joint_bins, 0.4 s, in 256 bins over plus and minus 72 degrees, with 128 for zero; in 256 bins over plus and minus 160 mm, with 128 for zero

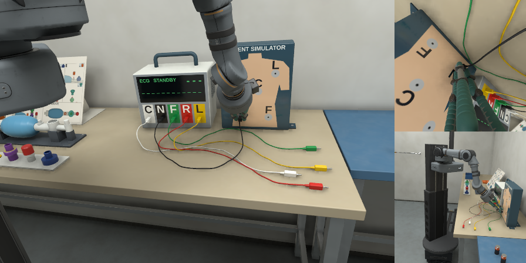R joints 52 -65 83 83 -32 -40 113, 681 111 65, 51 51 -69, -48 -50 -72, 17. Torso joints 908. Base. Camera 128 -581 432, 43 79 -43, 86 -51 -8

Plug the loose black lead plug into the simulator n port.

129 128 127 129 128 128 128 51 128 128 128 128
